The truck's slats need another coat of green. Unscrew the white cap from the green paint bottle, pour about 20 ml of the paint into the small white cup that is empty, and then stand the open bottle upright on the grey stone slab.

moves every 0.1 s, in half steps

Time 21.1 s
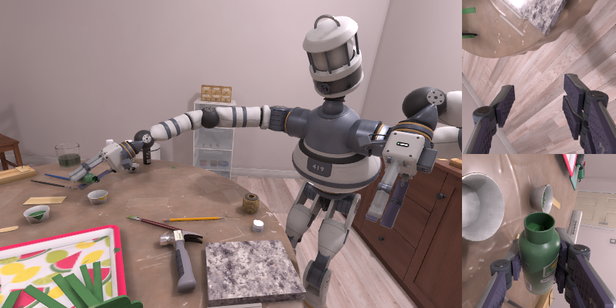C519 R390582414436542436476410465030e480541489 L574550342458580458560559554054e662511359

R500510496523484523500 L550476450485498509500e556570503
R499506497 L528488471489498504500e527538503
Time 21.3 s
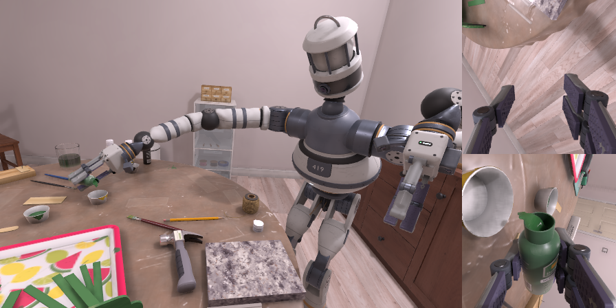C519 R390583414436542435483411458030e481543489 L577548339456578455558563552054e668519359

hold
hold
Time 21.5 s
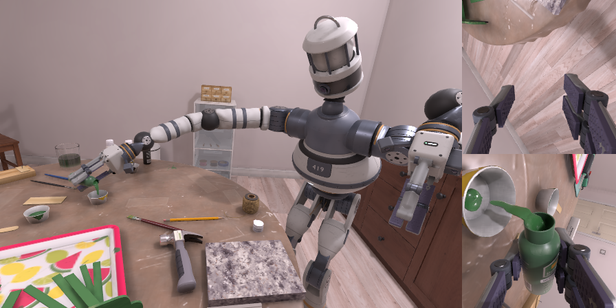C519 R390583413436542436485411456030e481543488 L579548337456576453557564551054e669520359

R500500500500500500500 L500500500
R500500500
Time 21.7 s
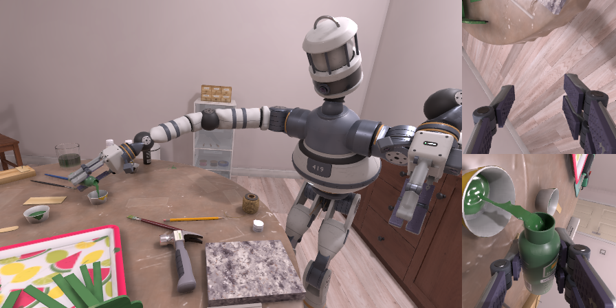C519 R390583413436542436485411456030e481543488 L579548337456576453557564551055e669520359

R500500500503498503500
R501504498509494508500
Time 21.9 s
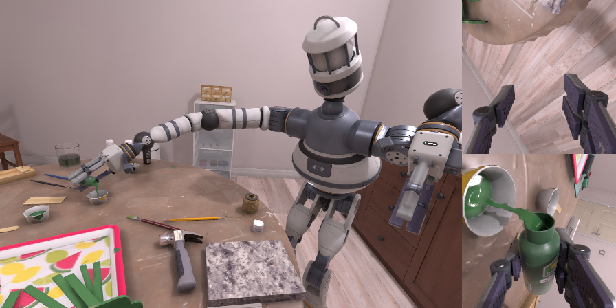C519 R390583413436542436487412455030e481543488 L579548337456577453557564551055e669520359

R500506496514492513500
R500504496510494511500
